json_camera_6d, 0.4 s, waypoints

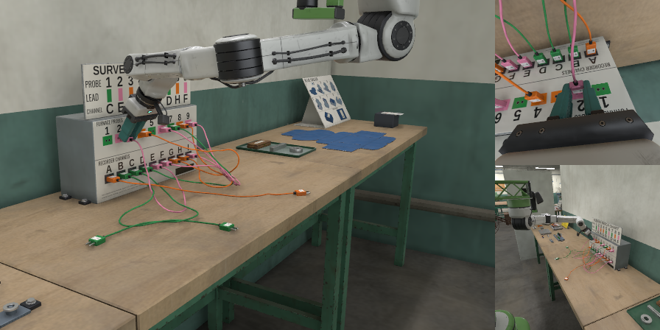R -338 -84 1396, -51 72 48, -51 19 -84, 24. Base. Camera 449, 2 -97 -24
{"arm": {"position": [-0.338, -0.084, 1.396], "rotation": [0.690, 0.671, -0.271, -0.515, 0.192, -0.835], "gripper": 0.024}, "base": [0.000, 0.000, 0.000]}

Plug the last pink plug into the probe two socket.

{"arm": {"position": [-0.357, -0.087, 1.407], "rotation": [0.686, 0.677, -0.268, -0.517, 0.193, -0.834], "gripper": 0.014}, "base": [0.000, 0.000, 0.000]}
